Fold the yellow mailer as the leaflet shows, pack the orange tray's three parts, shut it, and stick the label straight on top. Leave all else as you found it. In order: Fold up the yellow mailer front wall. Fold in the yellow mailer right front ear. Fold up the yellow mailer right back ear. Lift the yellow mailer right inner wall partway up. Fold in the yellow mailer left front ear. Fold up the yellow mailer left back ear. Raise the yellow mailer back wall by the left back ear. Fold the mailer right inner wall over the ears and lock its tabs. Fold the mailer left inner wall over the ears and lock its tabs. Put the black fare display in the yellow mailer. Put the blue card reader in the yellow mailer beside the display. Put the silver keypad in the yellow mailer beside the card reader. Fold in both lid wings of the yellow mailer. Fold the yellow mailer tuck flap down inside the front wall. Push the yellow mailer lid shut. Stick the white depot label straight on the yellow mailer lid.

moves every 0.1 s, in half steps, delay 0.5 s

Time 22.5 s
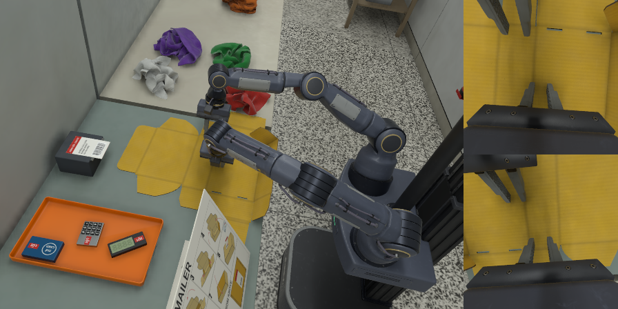C547 R506732483497599485402500518025e585678496 L514738459506594535598501480024e568669387

R592462523507502499500
R590480538509500497500 L508518500
R572494569 L514494497499498499500
R565502588506498497500 L538482491
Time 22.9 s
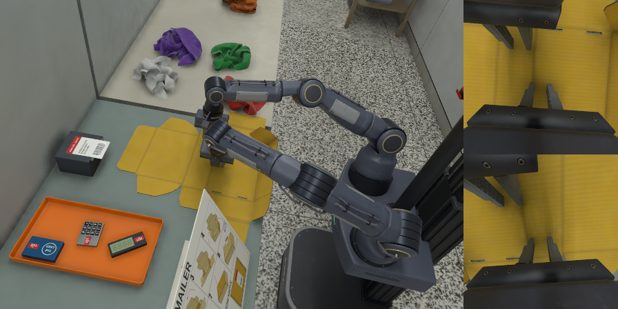C547 R510733483499600495402500518025e588673497 L514738459506594535598501480024e568669387

R572504583509498497500 L568482487499498501500
R581504575513496499500e562466538 L582496485
R586506572516496499500e564466532 L578512486
R588510571516496496500 L557524490501502499500
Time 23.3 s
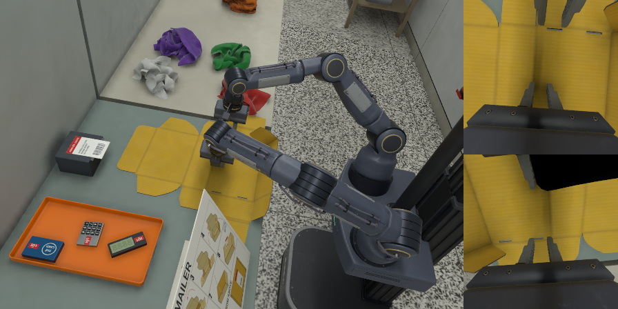C547 R527728492500600499402500518025e603656508 L515738459507594534598500481025e568668387

R582512571516498496500 L531532495501504499500
R566520575511498497500 L517532497
R547532580 L514534497497504497500
R519540560501500499500
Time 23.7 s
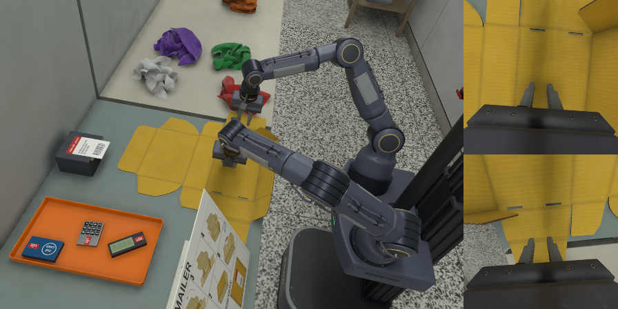C547 R541729508500600507401499516025e618648516 L528737456506594533598501482025e575658379

R499540528501500499500
R491526503
hold
hold
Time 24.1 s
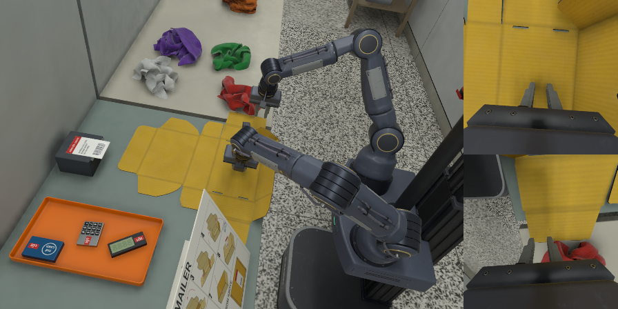C547 R557733524502599516401500515025e628644520 L533738456505593535598502481023e576657377

R499480487 L507516499497500497500
R498458472 L501500499497498497500
R481456449 L492488500
R460472436 L476480504
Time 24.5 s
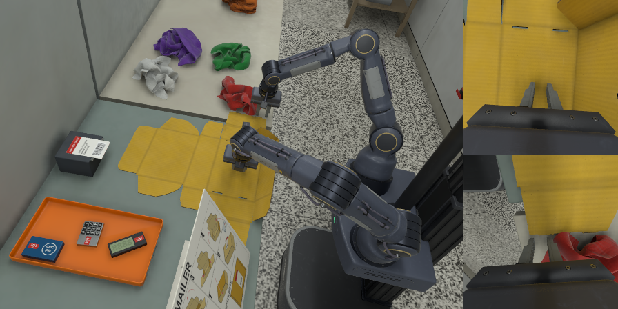C547 R558739530503599517401500514025e626646521 L533738456505593535598502480023e576657378

R433490451500498500500 L446484510
R414500477500496500500 L423494513
R404506493500494500500 L426504513
R405506497 L446508510
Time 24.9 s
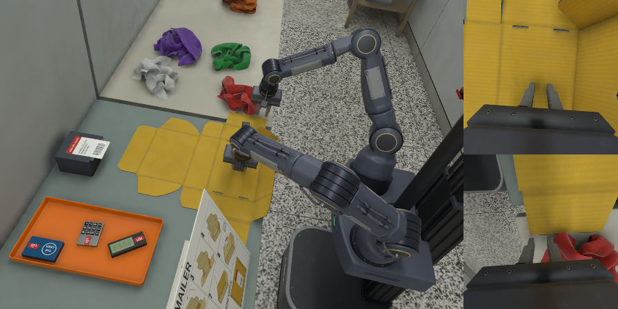C547 R556733524502599516401500514025e626644519 L532737456506594534598500481025e576657378

R405504497501496501500 L472510505
R408506497501496501500 L492516500
R418514496501496501500 L501526499500498500500
R432522496500496503500 L501532499
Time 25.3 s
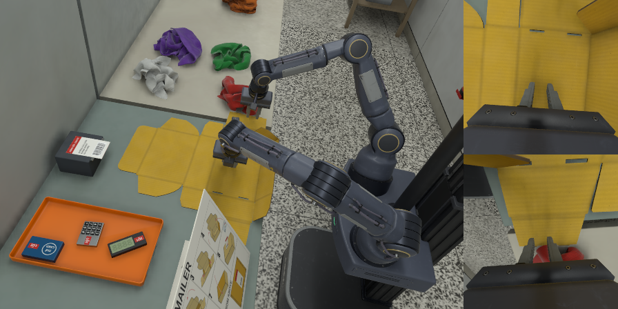C547 R541732517503599516401501512025e612652515 L520736458506594534598500481025e570665385

R459528495 L501534499
R483530497
R496520499
R500506500
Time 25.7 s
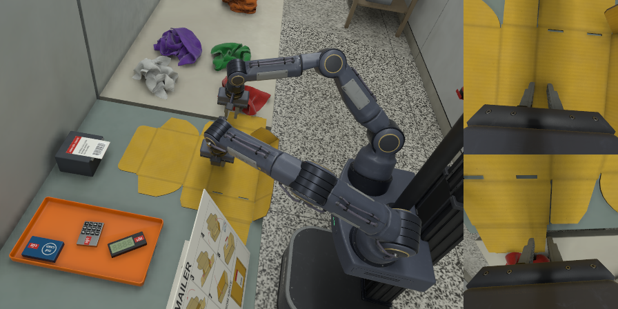C547 R520734517502599517400501509025e595667509 L514738459506594534598500481025e568668387

hold
hold
R496504490
R490502481
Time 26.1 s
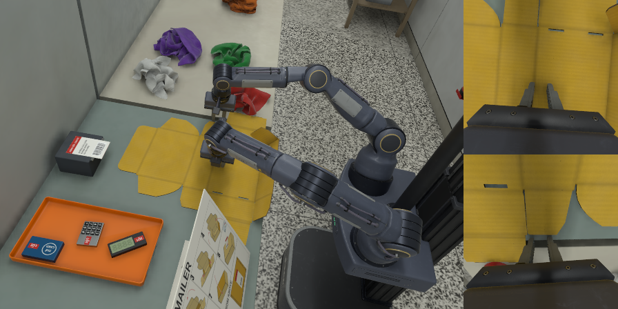C547 R513739515501599517400500508025e590674506 L514738459506593535598501482025e568669387

R489500480501496516500
R493496490501494530500
R496494493501494535500
R497494491499496534500
R499496490500506523500
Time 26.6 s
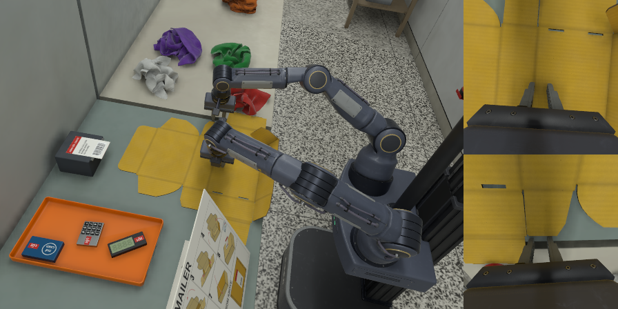C547 R513739515501599517400500508025e589674505 L514738459506594535598501482025e568669387

R502500487497520508500
R502502487487524504500
R502504490477522502500
R502504490472516497500
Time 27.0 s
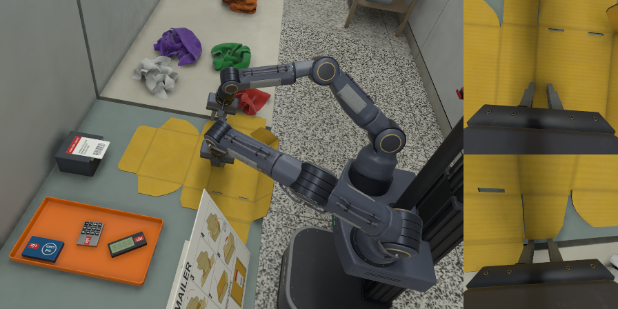C547 R512738514481596519402480505025e599662510 L514738459506594535598501482025e568669387

R502502490473510490500
R500496489482504487500
R497488486490500487500
R496480482488496487500
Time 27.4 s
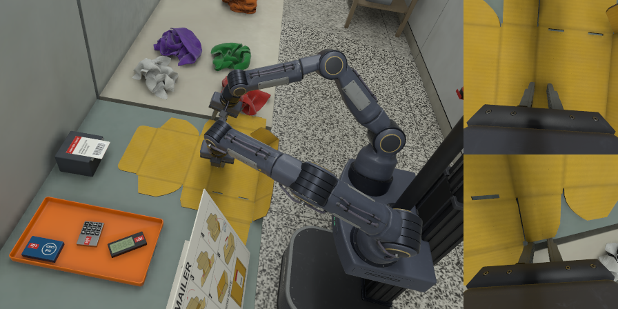C547 R512738514477596516406474521025e601661511 L514738459506594535598501482025e568669387

R495476477482492487500
R496476473476488490500
R493476470473488492500
R495484477480492497500
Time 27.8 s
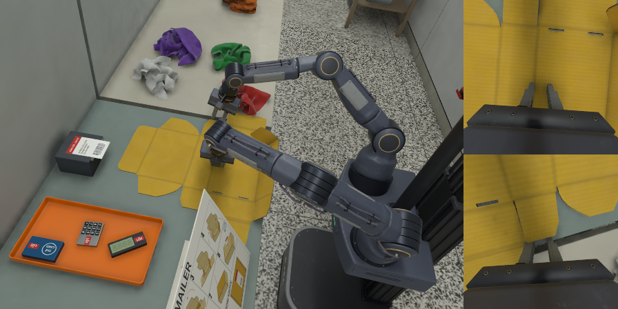C547 R512738513485599505405484528025e597666512 L514738459506594535598501482025e568669387

R499494487492496500500
hold
hold
R495488480486496500500
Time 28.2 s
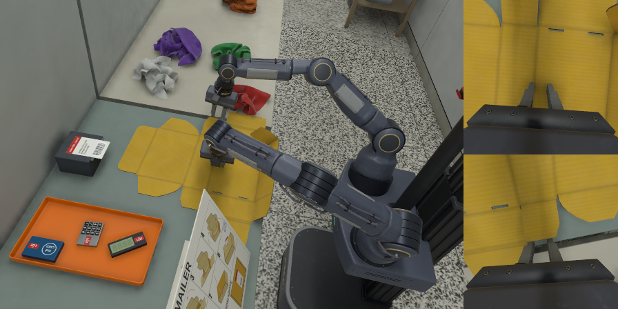C547 R511732509495599488402497522025e593673511 L514738459506594535598501482025e568669387

R492476463473494501500
R491472450472496502500
R493476446479498504500
R491486445489500503500
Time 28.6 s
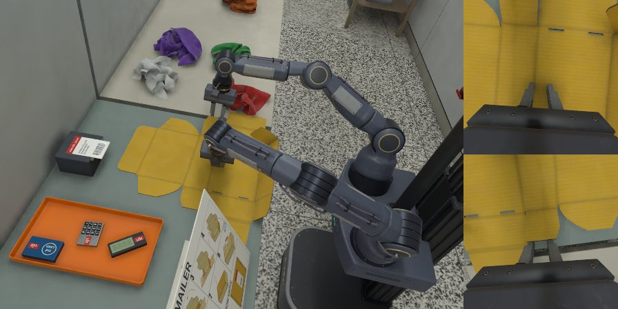C547 R511731508495599485402498520025e592674511 L514738459506594535598501482025e568669387

R491498447497500500500
R491508450507500499500
R492516455516500499500
R494524459521500496500
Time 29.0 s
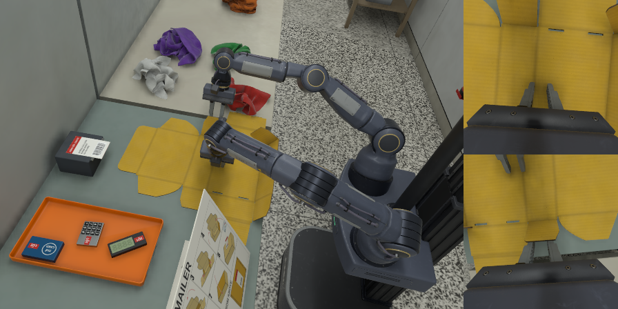C547 R510727500495595469401500517025e590678511 L514738459506594535598501482025e568669387

R495528466526500495500
R495530472526500495500
R498532477523500498500
R499532484517500497500
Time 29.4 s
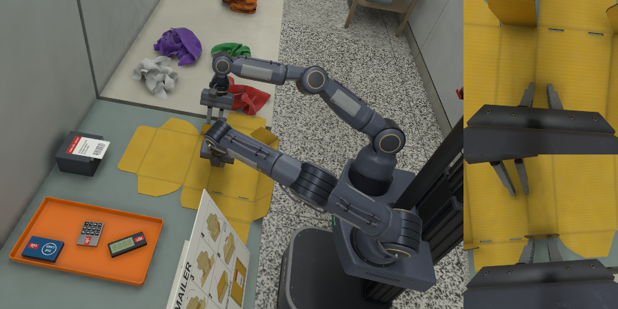C547 R508727490495595470401500517025e588676505 L514738459506594535598501482025e568669387

R504522493511500497500
R527488508
R553452518503500500500 L503530500
R580450526506500500500e567408558 L501516499
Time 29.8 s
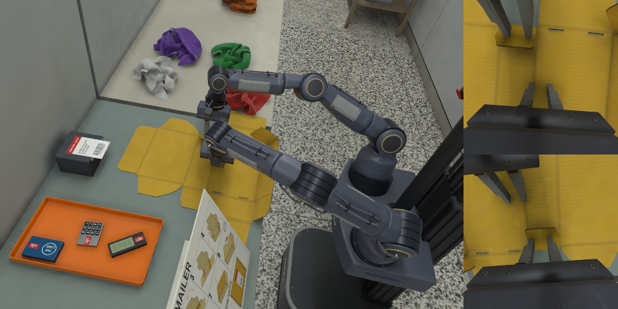C547 R506734482498599489401500517025e585678495 L514738459506593535598501482025e568669387

R594468529507500499500 L503498494497498500500
R582486551506500497500 L513488493
R569496575506498497500 L528480492
R566504586507498499500 L561482491
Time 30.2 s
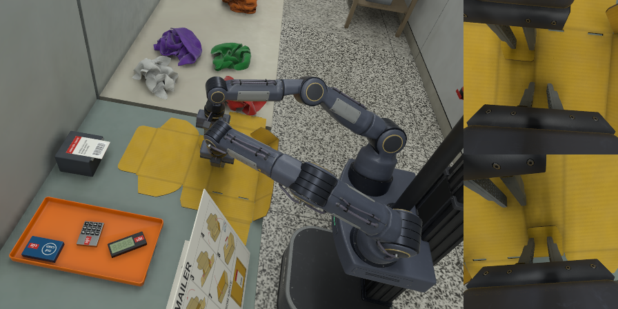C547 R512732483499600495401500517025e590670498 L514738459506594535598500482025e568669387

R573506585510498499500 L588492485
R582506577513496496500 L585502485
R584508569516496496500 L562508487
R586510572517498497500 L535514494
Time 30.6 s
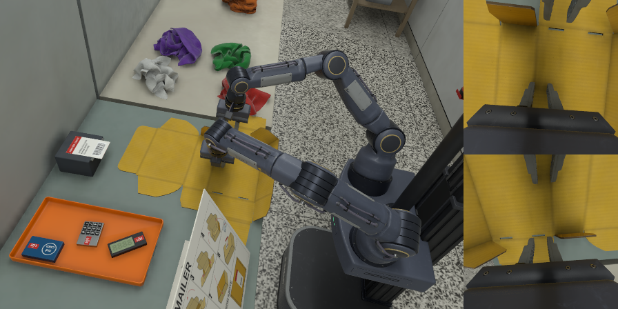C547 R527728491499600499401500517025e605656509 L516737458506594534599500483025e570665386

R579512574514498497500 L513518499
R556524579509498497500 L501526499
R531536576504498499500 L500532497
R510540548 L500534497
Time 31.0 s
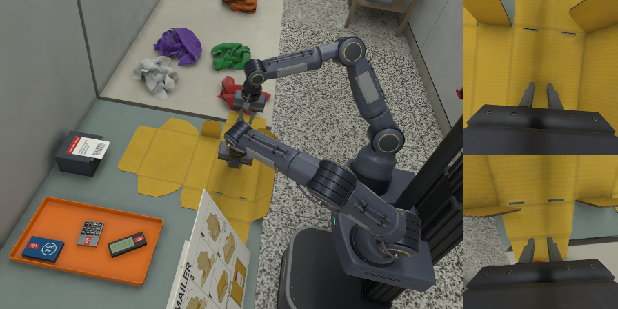C547 R543730509501600507401500515025e619647516 L531736455505594534599501483025e577655378

R495538515
R492522500
L500534497
hold
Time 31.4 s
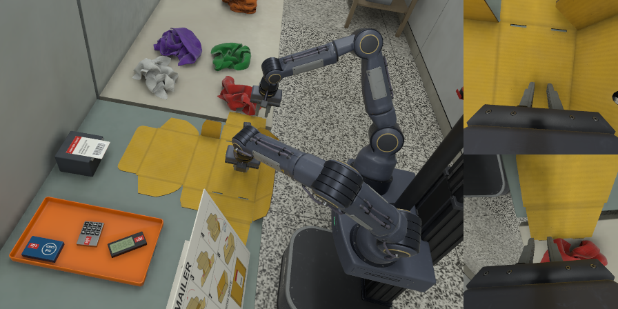C547 R557734525502599516401500513025e628644520 L534738455505594534599501483025e577656378

hold
R497504489
R495502480501500501500
R495500480503498514500
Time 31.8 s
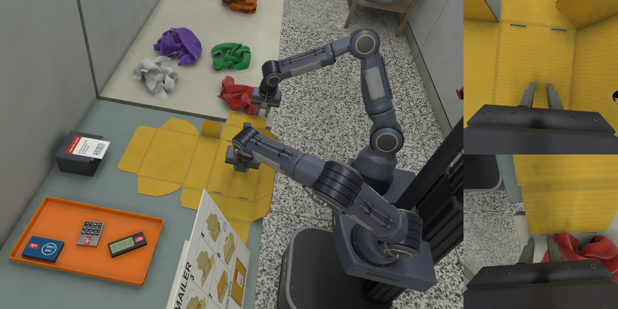C547 R557739530502599516401500513025e625646521 L534738455505594535599501483025e577656378

R496498487502496528500
R496496490502494537500
R496494490502496534500
R495498489501506521500
R497500486497518508500
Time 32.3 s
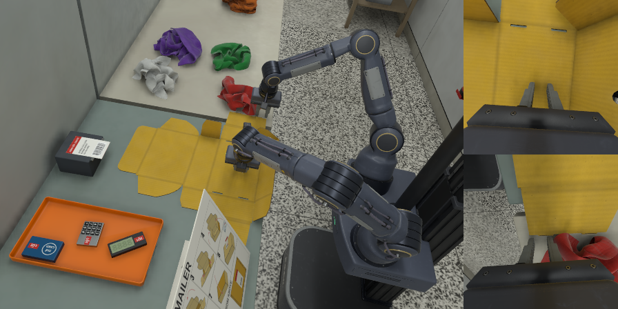C547 R557739528501598518401499513025e627645520 L534738455506594535599500483025e577656378

R497502486486524505500
R497504489477522505500
R499504490473516498500
R497502489473510492500
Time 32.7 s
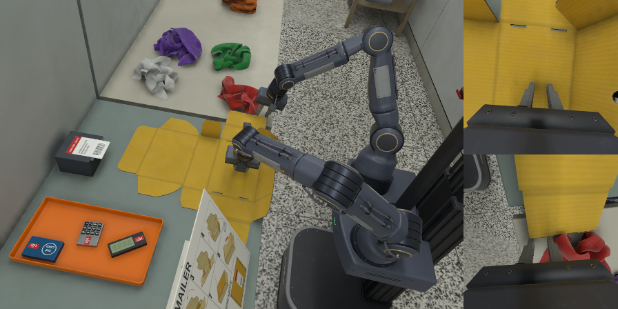C547 R557738528478595521404475511026e635640519 L534738455506594535599500483025e577656378

R496492490480504488500
R495478489488500487500
R495472486488496487500
R495472483486492488500
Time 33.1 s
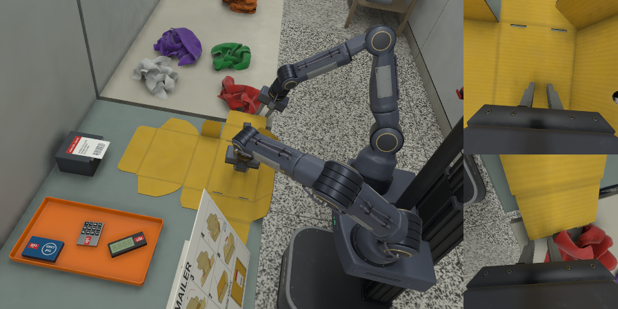C547 R557738528478596515408475528025e636640520 L534738455506594534599500483025e577656378

R493470481486488488500
R495468480486488488500
R496478484489492494500
hold
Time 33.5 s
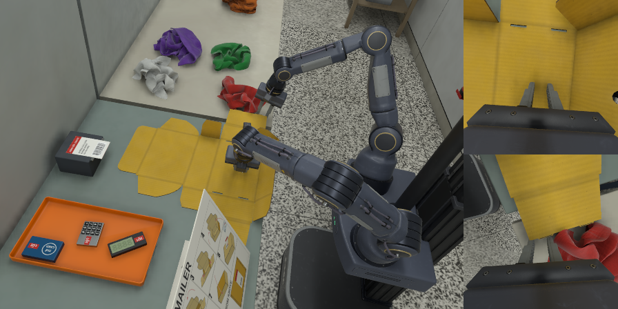C547 R557735527489599503406489532025e634643523 L534738455506594534599500483025e577656378

hold
R495480480494490500500
R492462469487482498500
R491452459482486501500
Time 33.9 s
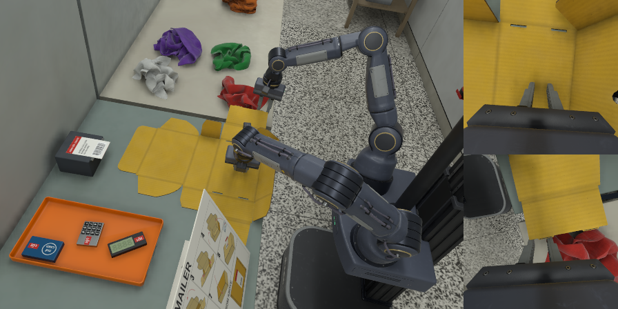C547 R557730525497600494403498526025e632644524 L534738455506594535599500483025e577656378

R491452453476494504500
R490448446472498505500
R490448440469500505500
R488452436469500505500
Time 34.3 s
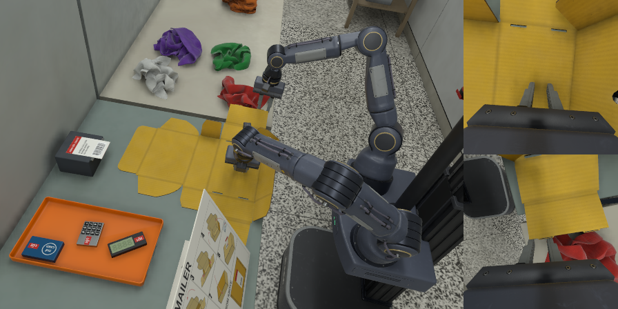C547 R557727523497600491402499521025e632644524 L534738455506594534599500483025e577656378

R487456432472500505500
R486466428483500503500
R485472420
R485484415
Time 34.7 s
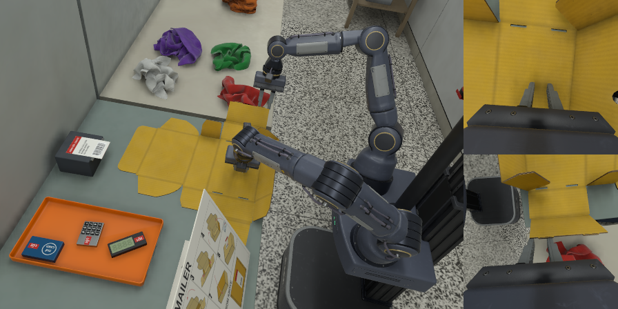C547 R555716514495596473401500517025e634644524 L534738455506594535599500483025e577656378

R487486423
R495466472504500501500
R498444516508500500500 L500528497
R477452502509500497500 L502500493
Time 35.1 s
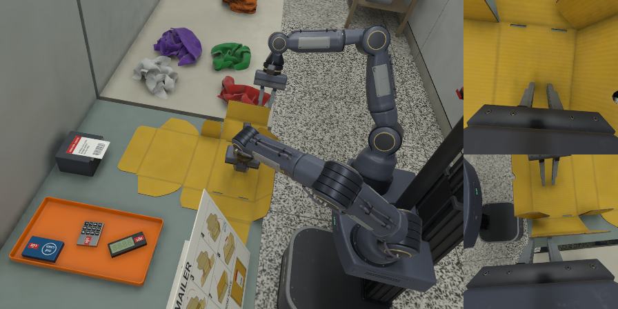C547 R552707496493590458401500517025e633643523 L534738455506594535599500483025e577656378

R453476459507500499500 L502462484499500501500
R439496428506500500500 L506422475499500504500
R442510423506500500500 L515402464498498510500
R450540431 L525420445494496520500
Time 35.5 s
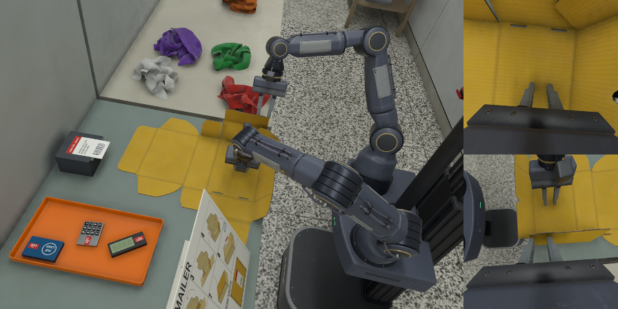C547 R550701488493591460401500517025e632642519 L534738455506594535599500483025e577656378

R463568444 L534442429491496528500
R481588463 L538458422489494532500
R492600474 L540466417489494535500
R499604482 L541468419489494535500
